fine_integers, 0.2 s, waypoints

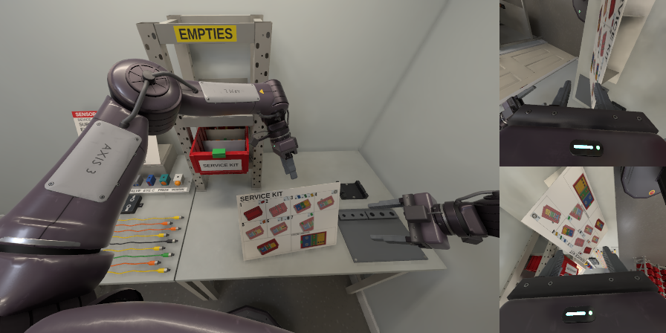R 421 -265 357, 22 60 -77, -97 6 -23, 75. L 545 -30 362, -35 -43 -84, 80 32 -50, 44. Base. Head 13 45. Camera 136 16 784, 68 16 -71, 23 -97 0
42091,-26492,35712,-17760,17351,3765,7538,54462,-3038,36244,-15588,-24945,8736,4427,0,0,0,2294,7864

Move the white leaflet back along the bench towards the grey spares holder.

done
